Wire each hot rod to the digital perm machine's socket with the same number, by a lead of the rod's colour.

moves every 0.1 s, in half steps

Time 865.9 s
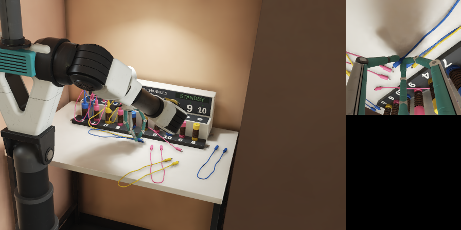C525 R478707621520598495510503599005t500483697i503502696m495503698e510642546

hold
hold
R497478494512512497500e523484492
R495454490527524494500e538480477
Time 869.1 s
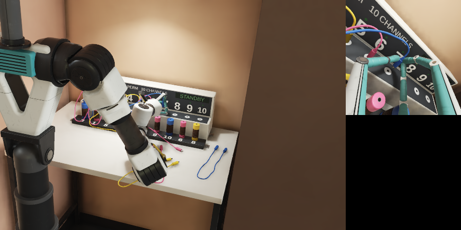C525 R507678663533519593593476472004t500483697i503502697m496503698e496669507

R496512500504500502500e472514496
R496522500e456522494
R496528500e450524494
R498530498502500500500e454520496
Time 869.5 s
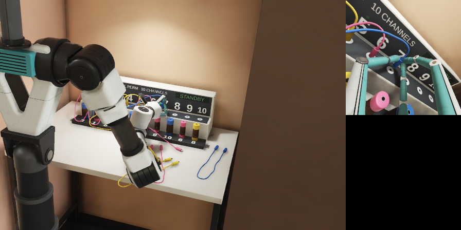C525 R507682663532518593593477472004t500483697i503502697m496503698e490672506

R498526498e458518496
R498520498e462514497
R496516498t500517495i480488490e466512499
Rt500520494i476486488m527483485e478508500
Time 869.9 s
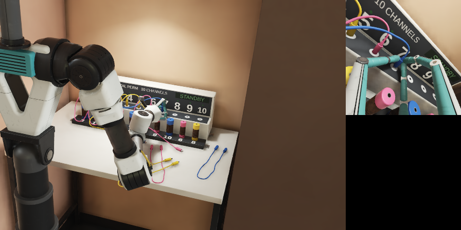C525 R507685663532517593593477472005t500484697i504502697m496503698e484675506

Rt500522492i472484485m530481482
Rt500525490i468482482m533479480
hold
Ri468483482
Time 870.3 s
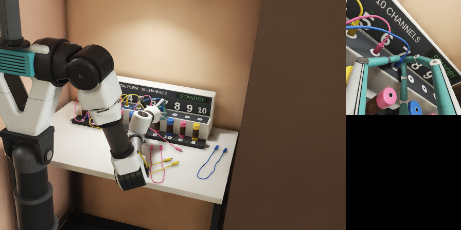C525 R507685663532517593593477472004t500484697i505502697m498503698e482676506

hold
R504508498t500532486i459478474m540475472
R508512497t500534485i457477472m542474470e490504497
R508516497i457477471m543473469e480506498
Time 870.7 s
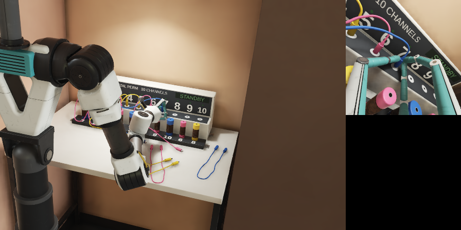C525 R507685663532516593593477472004t500485697i505502697m498503698e482676506

R506520497t500534485i458476472e470510497
R506524497e468510499
R504522496e466510501
R504522496e472506500
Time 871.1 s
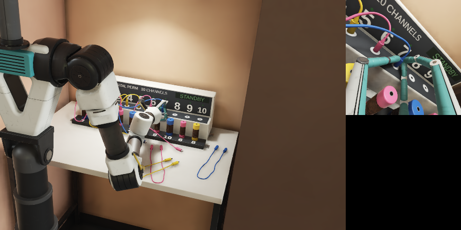C525 R507686663532516593593478472004t500485696i505503697m498503698e477677506

Re482504498
Ri457475471
hold
hold
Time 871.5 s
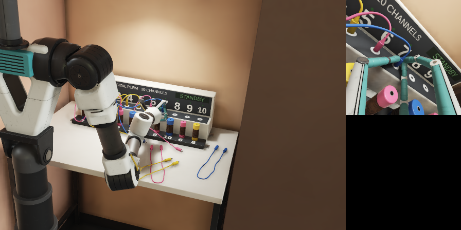C525 R507686663532516594593478472004t500485696i505503697m498504698e475678507

R504506496t500531487i460477474m539474472
R504496496t500523491i470483483m530480481
R506494497t500508498i489494496m511493495
Rt500499500i501500500m500501500
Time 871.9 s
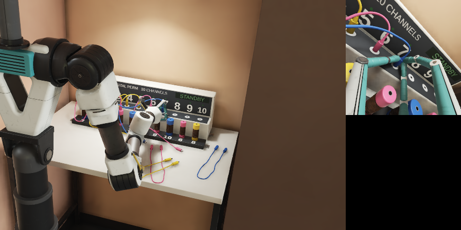C525 R508686663532517593593478472005t500484697i504503697m497503699e477677506

Ri502501501m500501500
Rt500500499i502501500m500502499
Rt500500499i502501500m499502499
hold
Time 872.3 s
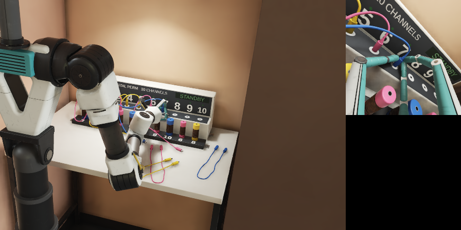C525 R508686663533517593593478471010t500481696i508504698m496504698e477677506

hold
R500496496m499503500
R499494488t500501500
R494488477t500500501i501501500m498504500
R487480459t500500501m498504500
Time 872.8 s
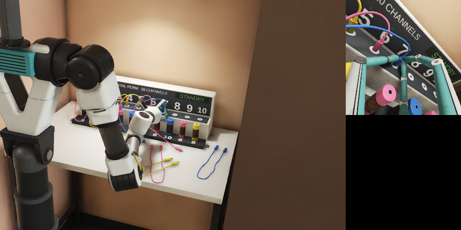C525 R508686662533517593593478471011t500481697i508505698m495505698e477677505

R479474440t500499500e521496442
R467470415t500501499m499502500e517496417
R457468398498498498500t500501500i503501500m497501500e517494401
R452472404485498489500t500500502i506504501m492502501e537484417
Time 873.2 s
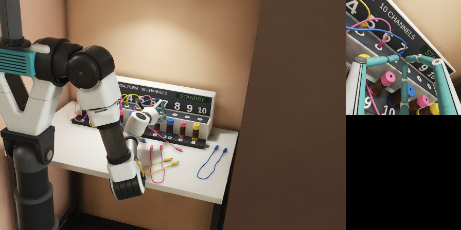C525 R503682649532518593593477472014t500482697i510506698m493508698e480677492

R451478421468498475500i507504501m491502501e568472452
R450482446439494457500t500500502i505503501m493501501e607456513
R449492460415486442500t500500501e616452572
R447496467395474435500e604450619
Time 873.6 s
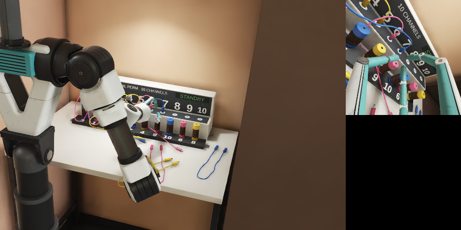C525 R496679638535535587587453484025t500481699i516510699m484510699e494671491

R444504471387462436500t500499500m499500500e574452649
R442502473385452442500e546450665
R444502475384444450500e523448671
R444500477385436460500e508444669
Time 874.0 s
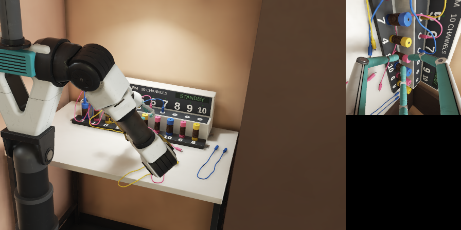C525 R487683632536571560562433542026t500480699i516510699m483510699e503663516

R448502479388430470500e494440658
R449502484397428483500e512420644
R455504486406430494500e539386630
R463512487418438501500e553370613
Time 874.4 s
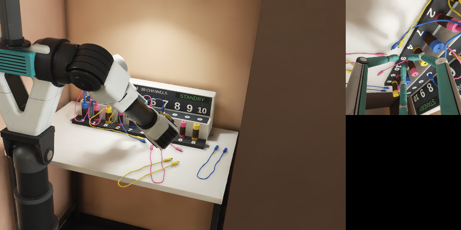C525 R478686627531592523525469592026t500480699i517510699m483510699e505651542

R471526485429448506500e543384588
R475538486447462508500e525414560
R483540490469478507500e519444532
R489532493488490505500e517466512
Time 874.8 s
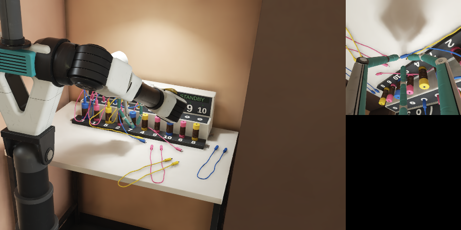C525 R474691624527596498500502600026t500480699i517510699m483510699e510634554

R494520496e512482501
hold
hold
hold
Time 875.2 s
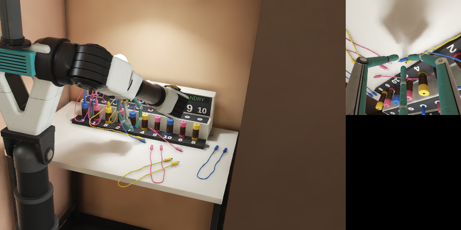C525 R473694623526597497499504600026t500480699i517510699m483510699e512632555

hold
R502504502500506500500
R508512505500512500500e506490503
R519528514500526500500e509478509
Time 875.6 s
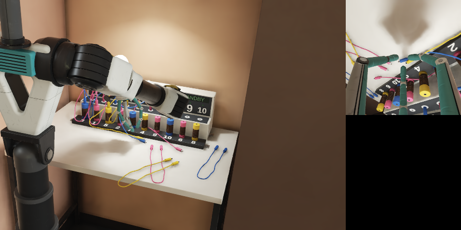C525 R474696624525597496503504600026t500480699i517510699m483510699e512632555

R529538519500536500500e511468515
R534548523500544500500e501480514
R536548523500546500500
R529540519502538500500
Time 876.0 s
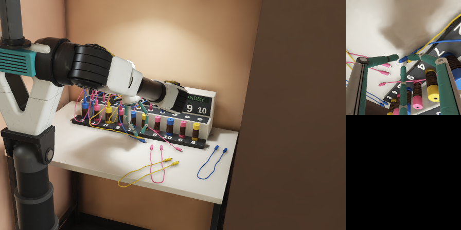C525 R480704627523597489528504596026t500480699i516510699m483510699e512629557

R519528514502528500500
R507514507
hold
R500500498500502498500
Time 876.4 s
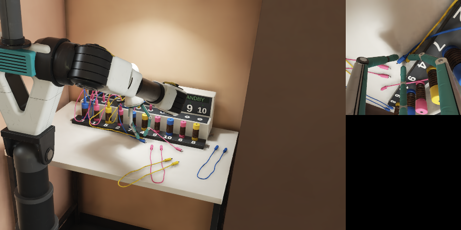C525 R482707629522597488536504593026t500480699i517510699m483510699e510630558

R498498498
hold
hold
R500498496499488506500t500502500i498499500m502499500
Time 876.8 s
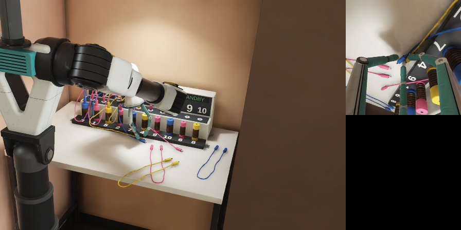C525 R482707629523597487537504593026t500480699i516510699m483510699e510630558

R505498492499472512500t500506499i493496498m508496498
R513500487498444522500t500501500i499499500m502499500
R520502482499420530500m499501501
R526504478503402534500m496502501
